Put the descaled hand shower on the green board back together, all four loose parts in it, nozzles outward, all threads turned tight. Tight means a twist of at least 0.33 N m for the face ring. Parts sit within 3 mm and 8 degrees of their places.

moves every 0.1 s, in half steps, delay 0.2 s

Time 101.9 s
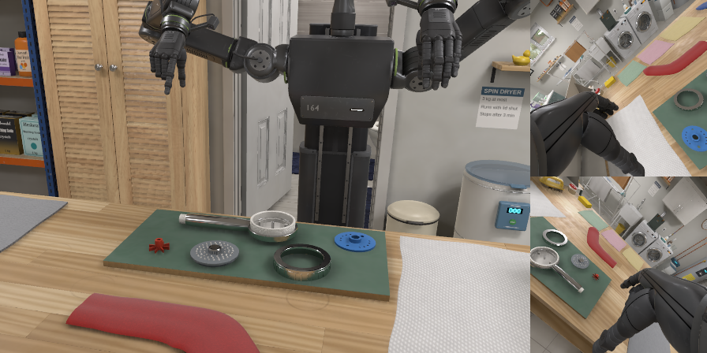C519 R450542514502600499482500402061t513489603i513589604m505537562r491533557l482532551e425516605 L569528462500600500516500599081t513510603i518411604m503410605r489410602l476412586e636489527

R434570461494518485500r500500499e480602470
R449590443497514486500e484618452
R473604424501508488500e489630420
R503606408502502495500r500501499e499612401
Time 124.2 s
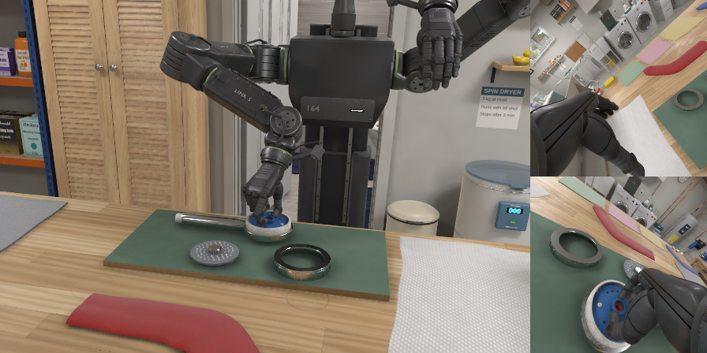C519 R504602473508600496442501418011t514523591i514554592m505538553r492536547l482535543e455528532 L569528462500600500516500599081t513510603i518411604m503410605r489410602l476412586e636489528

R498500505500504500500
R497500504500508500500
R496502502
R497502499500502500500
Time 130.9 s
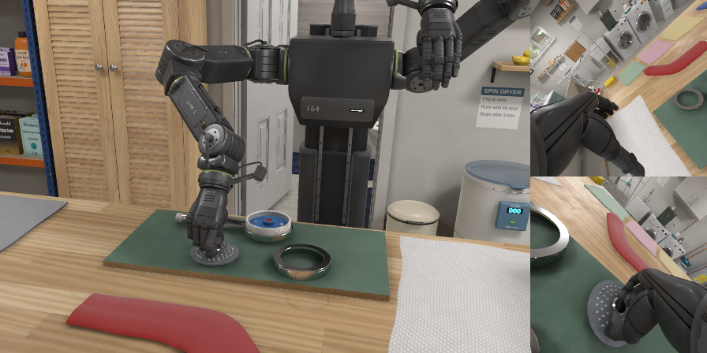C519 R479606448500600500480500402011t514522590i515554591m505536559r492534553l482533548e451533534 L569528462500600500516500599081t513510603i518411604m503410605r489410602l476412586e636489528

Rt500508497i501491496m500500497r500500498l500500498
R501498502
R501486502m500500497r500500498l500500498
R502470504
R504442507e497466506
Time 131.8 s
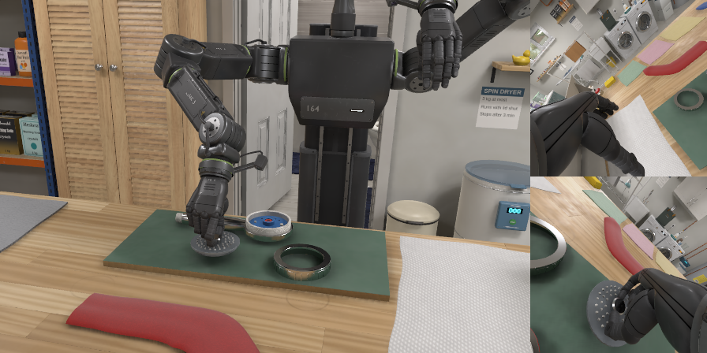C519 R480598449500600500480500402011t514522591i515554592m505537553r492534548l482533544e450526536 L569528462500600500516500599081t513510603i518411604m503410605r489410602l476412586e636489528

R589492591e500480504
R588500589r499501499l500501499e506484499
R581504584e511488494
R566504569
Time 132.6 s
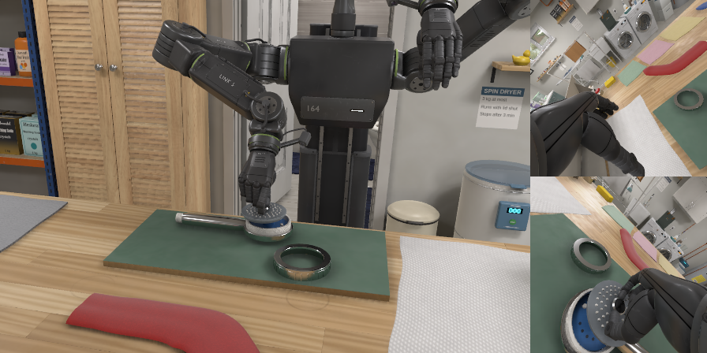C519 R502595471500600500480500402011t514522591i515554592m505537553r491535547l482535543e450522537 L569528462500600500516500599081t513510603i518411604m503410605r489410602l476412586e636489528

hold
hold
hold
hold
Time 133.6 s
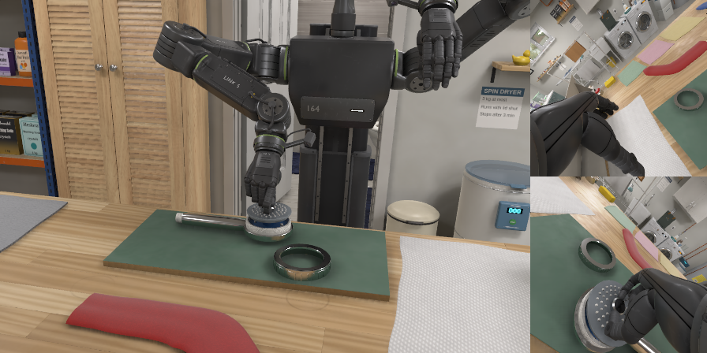C519 R503596473500600500480500402011t514522591i515554592m505537553r491535547l482535543e450523536 L569528462500600500516500599081t513510603i518411604m503410605r489410602l476412586e636489528

R501514502
R501514502
hold
hold
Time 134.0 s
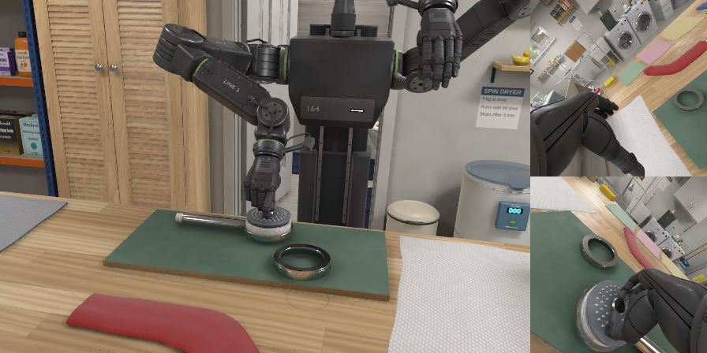C519 R503599473500600500480500402011t514522591i515554592m505537553r491535547l482535543e450524536 L569528462500600500516500599081t513510603i518411604m503410605r489410602l476412586e636489528

R499502503
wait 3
Lt500502499i500497498m500499499
Lt500509496i500490495m500493497r500497498l500499499
Lt500515491i500482489m500488493r500492496l499494496
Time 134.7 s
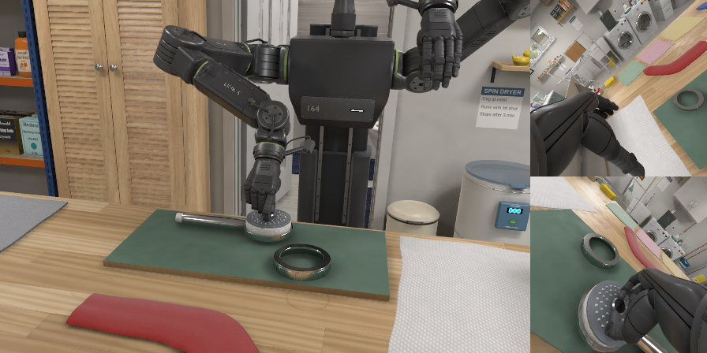C519 R503600473500600500480500402011t514523591i515554592m505537553r491535547l482535543e450525536 L569528462500600500516500599081t513510603i518411604m503410605r489410602l476412586e636489528

Lt499516489i500484489m500486491r500484490l499489491
Lt498512490i500491492m500486489r500483488l499486488
Lt500507493i500494494m500489492l498487487
Lt501504496r500493494
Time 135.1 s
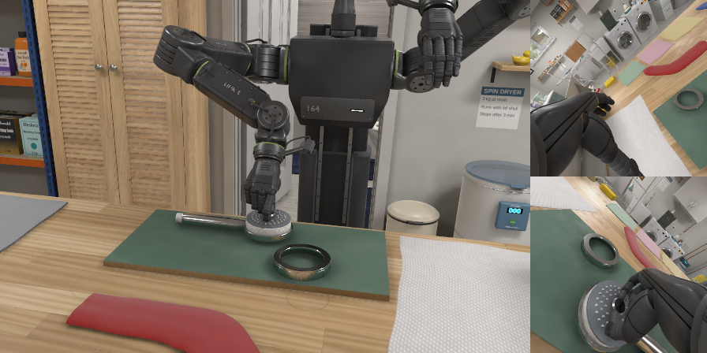C519 R503600473500600500480500402011t514523591i515554592m505537553r491535547l482535543e450525536 L569528462500600500516500599081t512526594i518394594m503398598r489399596l476406581e636489528

hold
Rt501506498i501492497r500501500 L499500503t500499501i500502502m500503502r500503502l501503503
R499500503t500502499i500497499r500501500 L490510498t500496504i500505504m500506504r500505504
R499498503t500499500i500501500r500499500 L478526493r500505504
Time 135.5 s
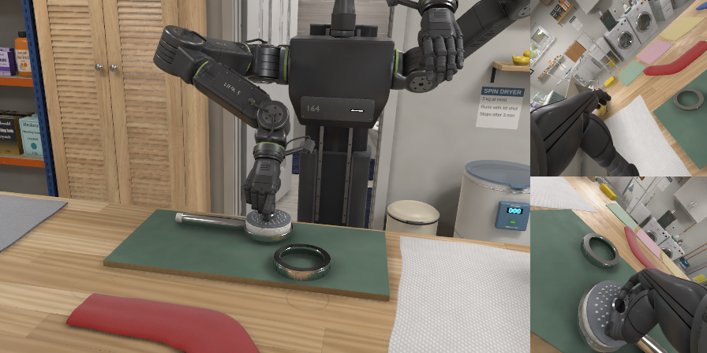C519 R503600473500600500480500402011t514523591i515554592m505537553r491536547l482535543e450525536 L569528462500600500516500599081t513531589i518390590m503389591r489389588l474395570e636489528

Rr500499500 L458550486500502500500t500496504i500504503
R498496501t500497500i500502500 L440572480500504500500t500497502i500502501m500501500
R500484500t500497500i500502500 L424590472t500501499i500500501m500501501l500499500e437520450
R496470502 L414604471498506501500t500499500i500500501e423526446
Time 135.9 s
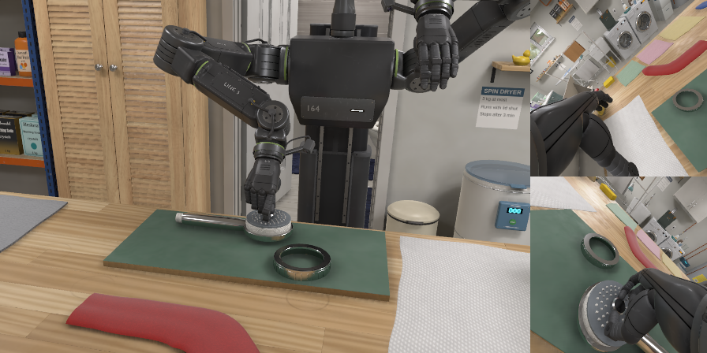C519 R503600473500600500480500402013t514521591i515556592m505537553r491535547l482535543e450525536 L565533460500600500517500599081t513527594i518396594m503395595r489394592l475399575e632490524

R479458507t499494500i499508500m500499503r500500501l500500501 L411610468t500492505i500505503m500503502e415534443
R453456514t497491500i498511499m500499506r500499503l500499502 L408614467498506501500t500499501i500502501m500501500e410542441
R418466521t497493500m500499507r500499506l500498505 L405614467498506501500i500499500m500499500e406552443
R392482526t499496500i499505500m500500505e432494572 L405616467498506501500i500497498e401560446
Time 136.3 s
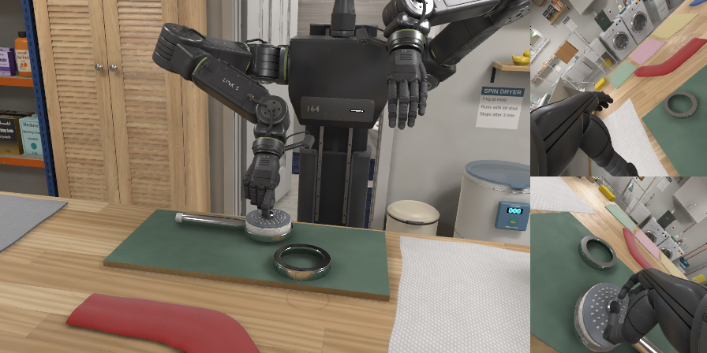C519 R501595473500600500480500402020t514516591i514561592m505537554r491535548l482535543e448522539 L552549455501600500519499598081t513523596i518398596m503397596r489395592l475398574e619495516

R375496530t501499499m500500504r500500504 L403616468498506501500
R371500530e426526591 L405616467e406592450
R375504530t501500500r500500502l501500501e434534589 L408618467498506501500e416618452
R385504527500502500500l501500501 L413620469
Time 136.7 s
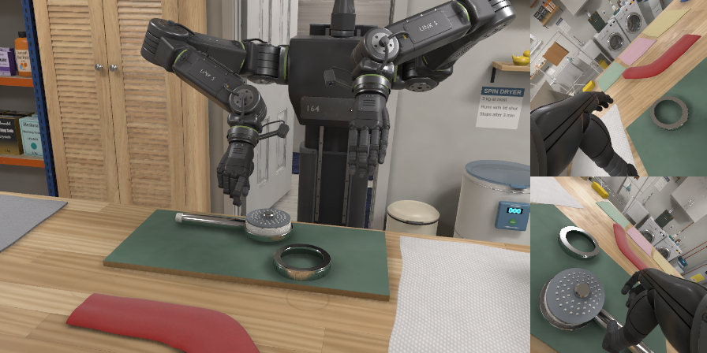C519 R485592477500600500480500402029t513511591i513568592m505536561r492534553l482533548e436522552 L536567449501600501522499597081t513525594i518396595m503395596r489395592l475398574e604505507

R408502522l501500501 L424620472
R432502518r500500501l500500501 L438618477497502504500
R459500513m500500501l500500501 L456600485
L472578490
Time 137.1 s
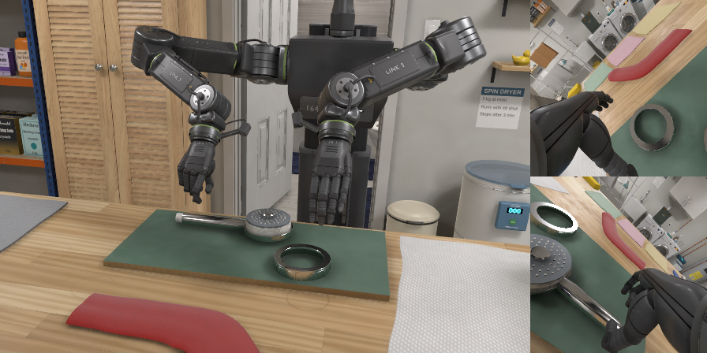C519 R467593481501600500479500402029t513511591i513568592m505536562r492534555l482533549e429527564 L523586444501600501525499597081t513526594i518396594m503395596r489395592l475398574e591523503

R493498504 L486548494
L495526498498500501500
hold
hold
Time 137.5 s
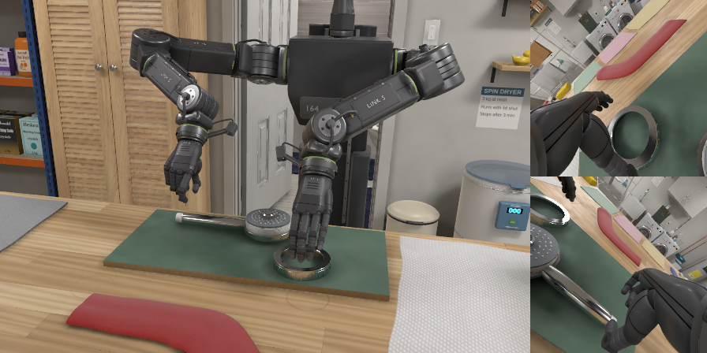C519 R463593482500600500479500402029t513511591i513568592m505536563r492534555l482533550e428527566 L517598442500600500525500597081t513526594i518396594m503395596r489395592l475398574e586531502

hold
hold
hold
hold
R505498502 L506496503
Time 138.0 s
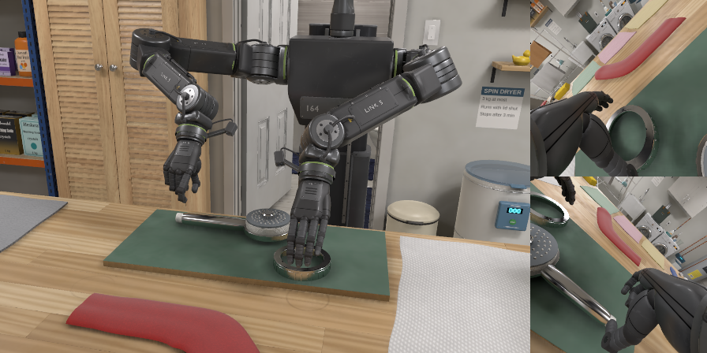C519 R463593482500600500479500402029t513511591i513568592m505536563r492534555l482533550e428527566 L517599442500600500525500597081t513526594i518396594m503395596r489395592l475398574e585531502

hold
hold
hold
hold
R503514501 L501512502
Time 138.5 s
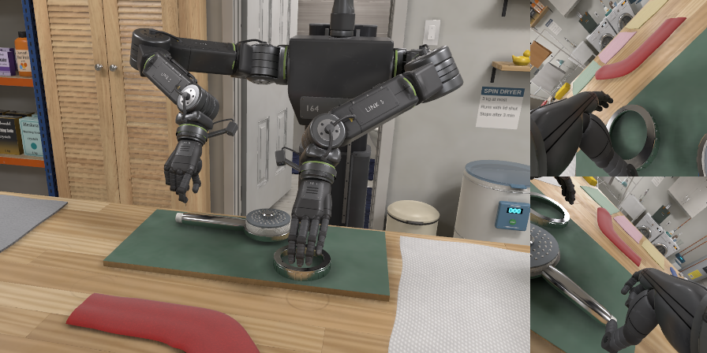C519 R463593482500600500479500402029t513511591i513568592m505536563r492534555l482533550e428527566 L518599442500600500525500597081t513526594i518396594m503395596r489395592l475398574e586531502

R503530501 L499524503
R504546503 L499534503
R501552502 L499534503t500498502i500502502m500504503r500502502l501502502
R502552504 L501526502t500496503i500504503m500506504r500505504l501504504
R503546501t500503500i500497500 L504518503t500496503i500505504m500506504
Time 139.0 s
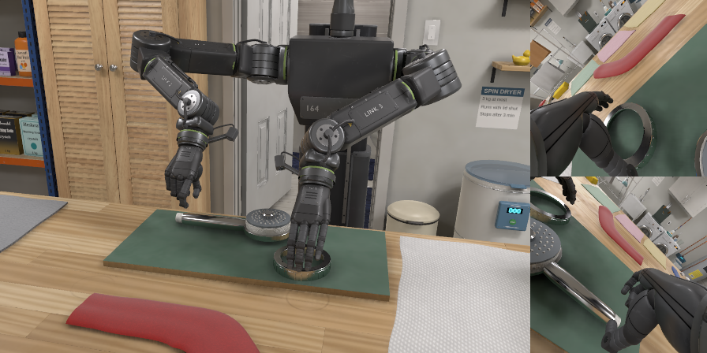C519 R463598482500600500479500402029t513511591i513568592m505536563r492534556l482533550e428530564 L517603442500600500525500597081t513526594i518396594m503395596r489395592l475398574e585534502

R504532503t501506500i501495500 Lt500497502i500506504m500506504r500506504l501504504
R504520503i501495500 Lt500498501i500506503m500506503r500506503l500504504
Ri501495500 Lt500498501i500506504m500501500r500505503l500504504
Ri500495500 Lt500498501i500501500r500505503l500505504
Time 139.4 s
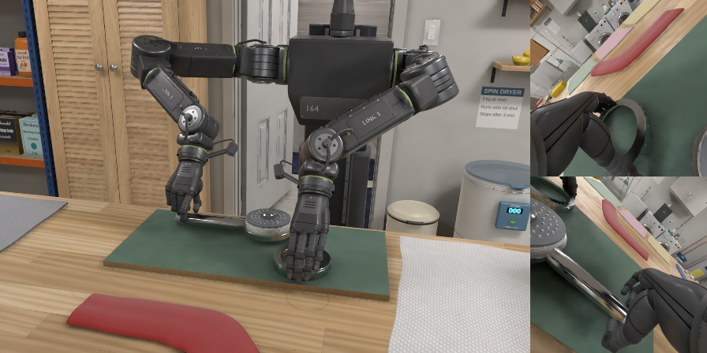C519 R463605482500600500479500402024t513514591i514565592m505536563r492534556l482533550e428532563 L517606442500600500525500597081t513521597i518401599m503402601r489401597l476403579e585535502

R501500502i500495500 Lt500497502i500499499r500504503
Rt499496500i500495500 Lt500496502i500499499r500505503l500507505
Ri501495500 Lt500496502r500505502l500506504
Ri500495500 L501498502t500496503r500506501l500505503
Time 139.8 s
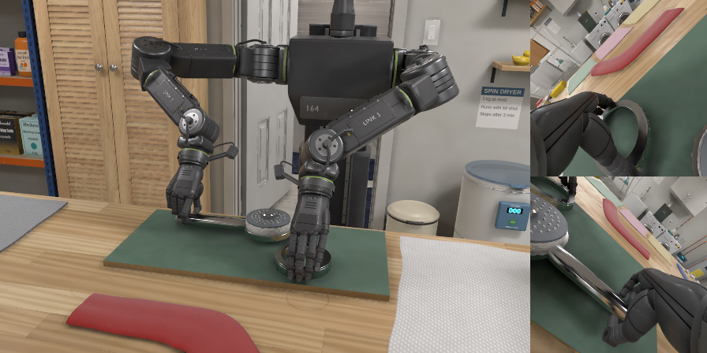C519 R463606482500600500479500402018t514517591i514559592m505536562r492534556l482533550e428532563 L517606442500600500525500597081t513518599i518403599m503402601r490407601l476408583e585535502

Rt500503499i500498499 Lt500496501i500502501m500501500r500499499l500498498
Rt500510498i501493496m500500498r500500498l500501499 Lt500483504i500509503m500505501r500499500
Rt501516496i502488493m500500497l501500498 Lt501470505i499514505m500508502r500502501
Rt502518494i503485491r500500497l501500498 Lt501469504i499516505m500509502r500506502
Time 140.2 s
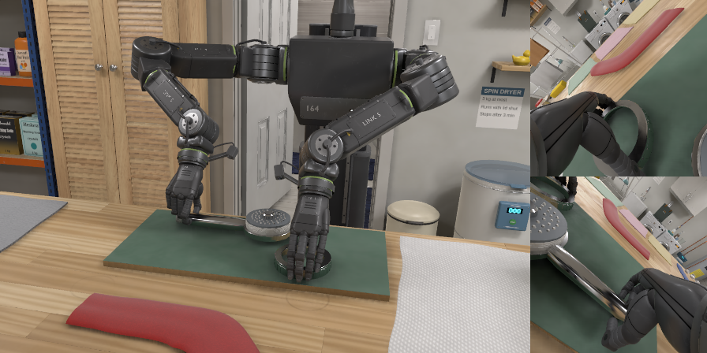C519 R463606482500600500479500402018t513515590i514556592m505536562r492534555l482533550e428532563 L517606442500600500525500597081t513516601i518403600m503403601r489408601l476413586e584535502

Rt502515495m500500497l501500498 L503496501t500471503i499517505m500510503r501509502l500500501
Rt502518493i503483491m500500497r500500498l500500498 L503484501
Rr500500498l500500498 L504466503
Rm500500497r500500498l500500498 L503438505t499471503r501506502
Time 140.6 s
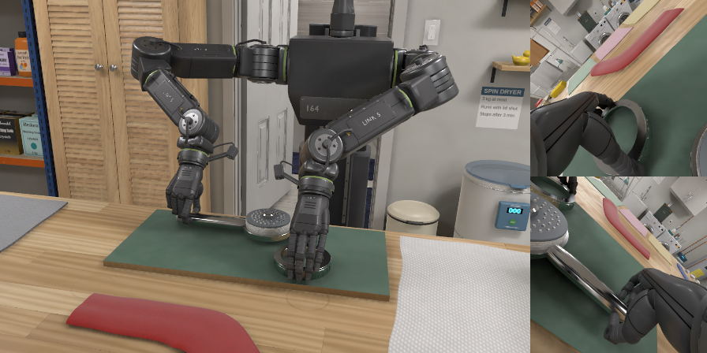C519 R463606482500600500479500402012t514520591i515554591m506536558r492534553l483533547e428532563 L517606442500600500525500597081t514511602i518405601m503405602r489408601l476410584e584535502

Ri502482490r500500498 L499416512
L483422541
Ri502482489m500501498r500500498l500501498 L467440574t497472502r501508502e493444508
L453466604502498499500e482450512
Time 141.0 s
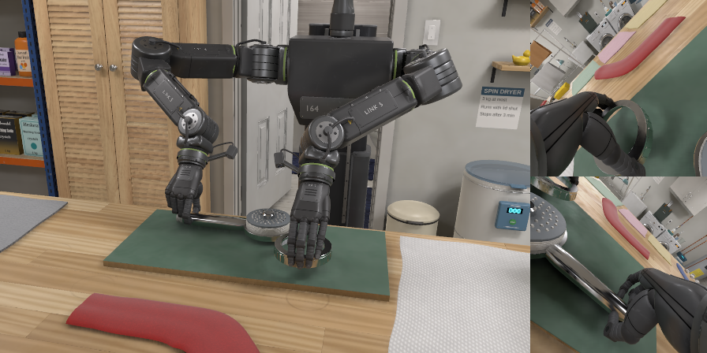C519 R463606482500600500479500402012t514521591i516554592m506536555r492534550l482533545e428532563 L517596443500600500525500597081t514511602i518405600m503404602r489408601l476411585e587529502

L446486619
Rm500501499r500501499l500501499 L448500620m502511502r501510502
L453506611e473506505
L460504591e482524500
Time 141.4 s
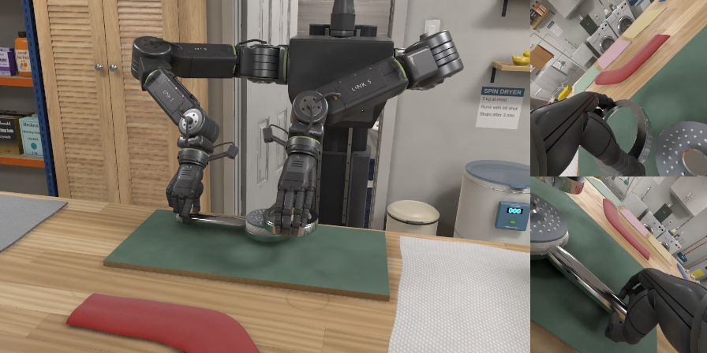C519 R463606482500600500479500402012t513521591i515554592m506537553r492534549l482534543e428532563 L509591459500600500524500597081t514510603i518404600m503404602r489407601l476411585e584522504

L471504570500500500500t496474502i499518505r502509502e489534497
Rr500501499 L482502543e492526498
hold
hold
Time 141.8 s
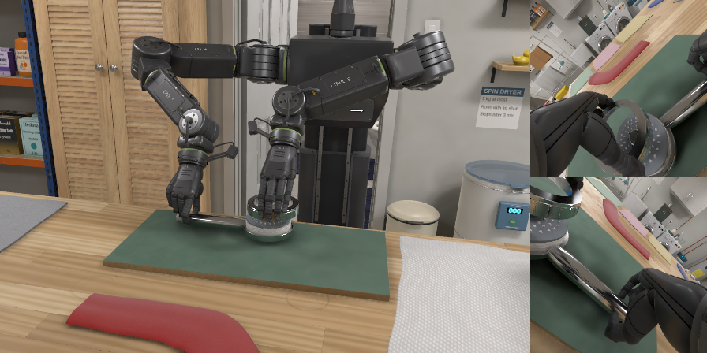C519 R463606482500600500479500402013t513521591i515554592m506538553r492535548l482535543e428532563 L503592472500600500524500597081t514510603i518404600m503404602r489407601l476411585e581525504

hold
hold
hold
L503500501502500499500
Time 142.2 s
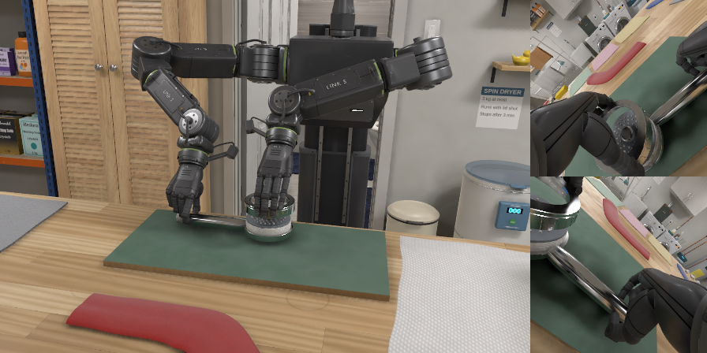C519 R463606482500600500479500402013t513521591i515554592m506538553r492535547l482535543e428532563 L502592474500600500524500597081t513510603i518405600m503404602r489407601l476411585e581526504

L499504498504500500500e499516498
L499508498507500501500e498526496
L499512498509500500500e498530496
L501514497509500500500e496526497
L501514497508500498500t496475502r501510503e495526498
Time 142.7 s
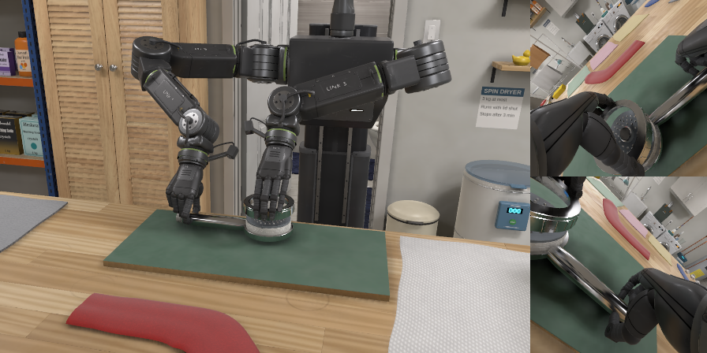C519 R463606482500600500479500402013t513521591i515554592m506538553r492535547l482535543e428532563 L502593474500600503524497597081t513510603i518405600m503404602r489407601l476411585e581529504

L502514499506500499500
L503514501
L503514501t497475502r501512503
L503510501
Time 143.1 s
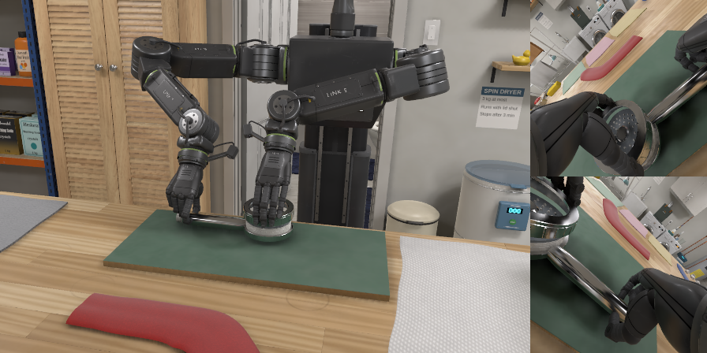C519 R463606482500600500479500402013t513521591i515554592m506538553r492535547l482535543e428532563 L502596474501600507524493597081t512510603i518405600m503404602r489407601l476411585e581532503

L502506504e502516499
L503504505
L504504507498500501500
L504504507494500501500
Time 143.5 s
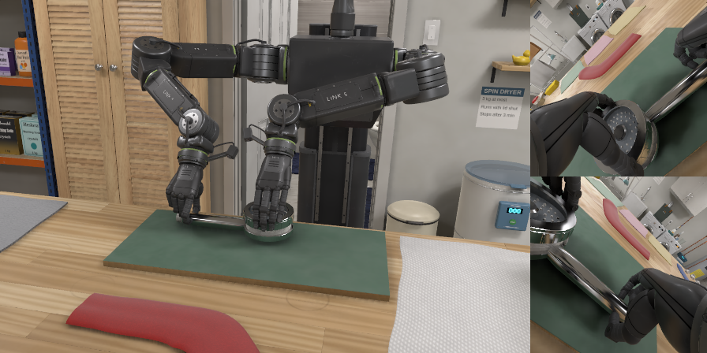C519 R463606482500600500479500402013t513521591i515554592m506538553r492535547l482535543e428532563 L502597474501600507524493597081t512510603i518405600m503404602r489407601l476411585e581534503

L503506505490500503500
L502508504488500504500t498475502i498519505
L501508502490500503500
hold
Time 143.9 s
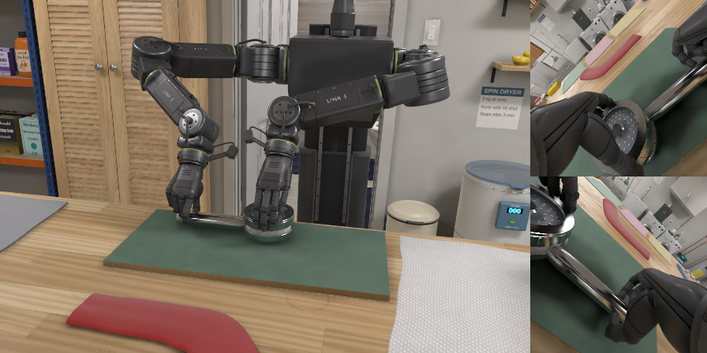C519 R463606482500600500479500402013t513521591i515554592m506538553r492535547l482535543e428532563 L502598474500600503524497597081t512510603i518405600m503404602r489407601l476411585e582534503

hold
hold
hold
L503500501500508500500t499476502r502513503
L504500503499518498500
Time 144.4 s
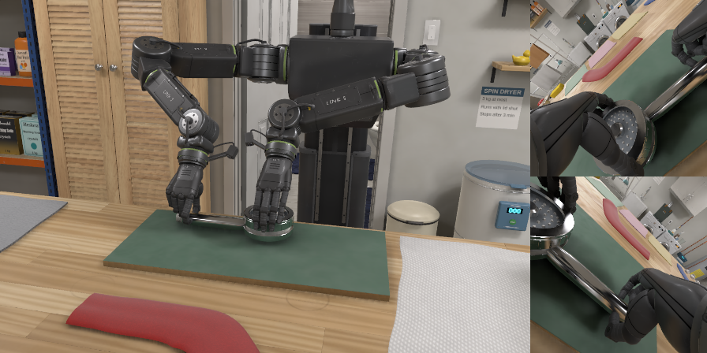C519 R463606482500600500479500402013t513521591i515554592m506538553r492535547l482535543e428532563 L502599474499600501524500597081t512510603i518405600m503404602r489407601l476411585e582535503

L504500503499542498500
L505500504500566500500
L505500504500584500500e553500490
L506502503499592503500
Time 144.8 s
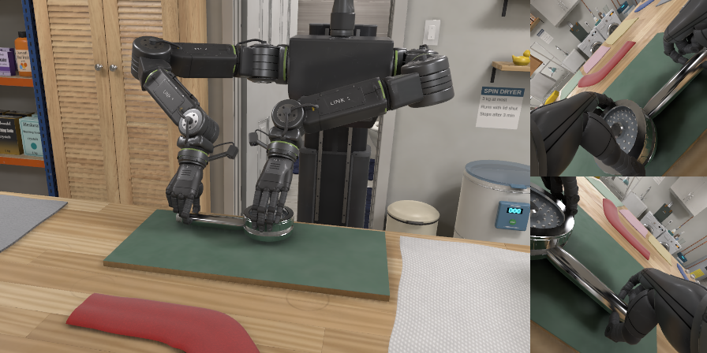C519 R463606482500600500479500402013t513521591i515554592m506538553r492535547l482535543e428532563 L502599474501600500542499591081t514510603i517405600m503404602r489408601l476411585e585535502

L507500505499596503500t496476502
L506500503499598503500
L508500502501598502500
L508500502499596503500
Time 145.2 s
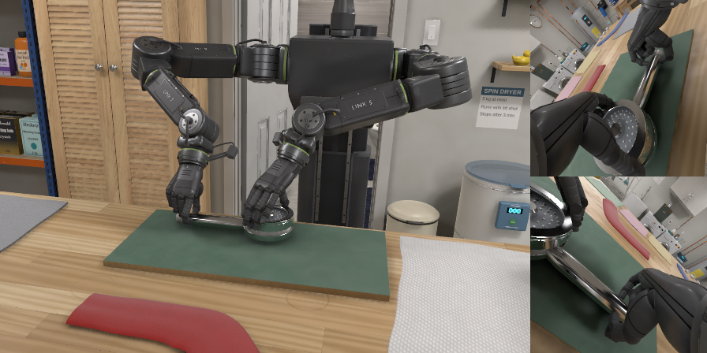C519 R463606482500600500479500402013t513521591i515554592m506538553r492535547l482535543e428532563 L503599475501600500581499559081t513510603i517405600m503404602r489408601l476411585e594535501

L507500501499596503500
L509502500501596502500
L509500500501598502500
L507502501502594504500t497483502i499514504m501508501r501508502
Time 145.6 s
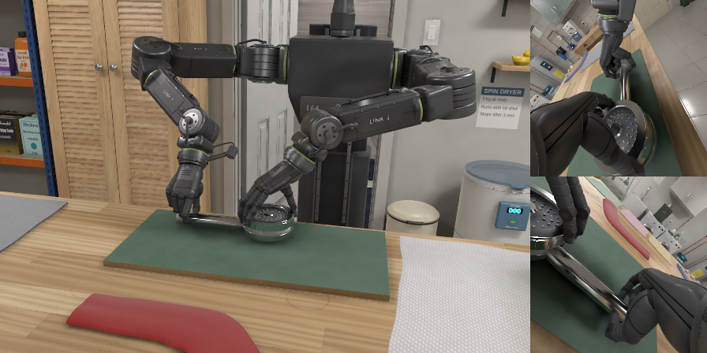C519 R463606482500600500479500402013t513521591i515554592m506538553r492535547l482535543e428532563 L504599475501600500599499510081t513510603i518405600m503404602r489408601l476411585e595542501

L507502501502576504500t499494501i500505502m500503501r500503501
L505500502501552502500t500501500i500499500m500499500r500499500
L503494501501524502500t500502499i500499499m500499499r500499499l500498499
L500488500501494502500t500502499i500499499m500499499r501499499l500497498e499490498
